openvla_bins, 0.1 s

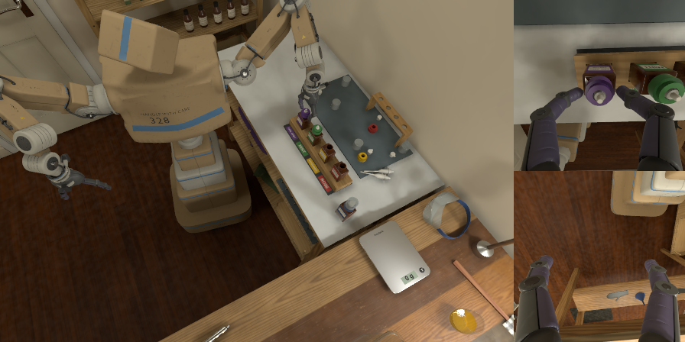R -608 75 1036, 1 43 90, 97 -23 10, 126, tips 0 -74 146, 0 74 147. L 209 -254 1239, 1 44 90, 45 80 -39, 47, tips 0 32 146, 0 -31 146. Base. Camera 1145, -1 -43 -90

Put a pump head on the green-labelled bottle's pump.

128 128 128 128 128 128 255 128 128 128 128 128 128 134 127 120 128 129 128 104 128 128 128 128 128 128 128 128 128
